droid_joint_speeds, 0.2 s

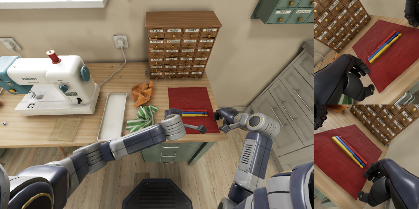R joints 104 5 -77 108 28 -78 -36, 420 -305 287, 2 1 -100, 98 21 2, 36, tips 15 21 124, 21 72 125, 4 72 125, -12 73 122, -28 75 109. L joints -1 30 -68 93 -5 -85 61, 413 -88 292, 2 0 -100, -98 17 -2, 30, tips 16 -26 123, 21 -70 125, 4 -73 125, -12 -73 122, -28 -75 109. Torso joints 586. Base. Head 0 55. Camera 105 -1 903, 57 0 -82, 0 -100 0

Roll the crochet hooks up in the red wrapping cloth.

[-0.03, -0.07, 0.12, -0.02, 0.02, -0.04, -0.15, 0.63, 0.000, 0.000, 0.000, 0.000, 0.000, 0.000, 0.000, 0.000, 0.000, 0.000, 0.000, 0.000, 0.000, 0.000, 0.000, -0.09, 0.03, 0.02, -0.14, 0.00, 0.08, 0.07, 0.62, -0.002, 0.027, 0.003, 0.000, -0.011, 0.003, 0.000, 0.000, 0.000, 0.000, 0.000, 0.000, 0.000, 0.000, 0.000, 0.001, 0.000, 0.000, 0.00, 0.00, 0.00]
